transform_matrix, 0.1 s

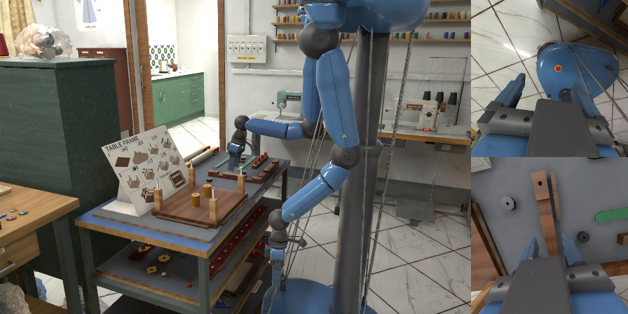R 415 -282 859, 20 -6 -98, -25 -97 0, 49. L 176 216 623, 0 0 -100, 0 -100 0, 94. Base. Camera 154 1357 1436, 14 -94 -30, -99 -15 0
right matrix: 0.947 -0.251 0.200 0.415 -0.245 -0.968 -0.055 -0.282 0.207 0.003 -0.978 0.859; gripper: 0.049
left matrix: 1.000 -0.002 0.003 0.176 -0.002 -1.000 -0.002 0.216 0.003 0.002 -1.000 0.623; gripper: 0.094
base: 0.000 0.000 0.000

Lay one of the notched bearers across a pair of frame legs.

right matrix: 0.947 -0.252 0.200 0.415 -0.246 -0.968 -0.055 -0.282 0.207 0.003 -0.978 0.851
